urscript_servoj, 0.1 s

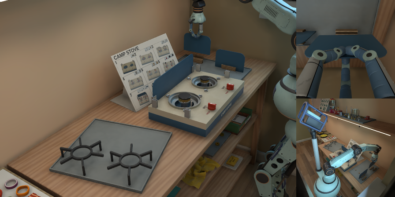R joints 15 53 49 2 73 15, 646 -178 1006, 1 0 -100, 86 -51 0, 0, tips 0 -7 146, 6 3 146, -9 5 146. Torso joints 309. Base. Camera -269 1634 1714, 51 -71 -49, -82 -57 -4
servoj([0.2689, 0.9303, 0.8468, 0.0283, 1.2706, 0.2629])
rq_move(255)
set_thumb([0.000, -0.007, 0.146])
set_index([0.006, 0.003, 0.146])
set_middle([-0.009, 0.005, 0.146])
set_torso([0.309])
set_base([0.000, 0.000, 0.0000])

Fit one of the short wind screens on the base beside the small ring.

servoj([0.2475, 0.8050, 0.9772, 0.0259, 1.2670, 0.2849])
rq_move(243)
set_thumb([0.000, 0.007, 0.137])
set_index([-0.013, -0.007, 0.133])
set_middle([0.011, -0.006, 0.132])
set_base([0.000, 0.000, 0.0004])
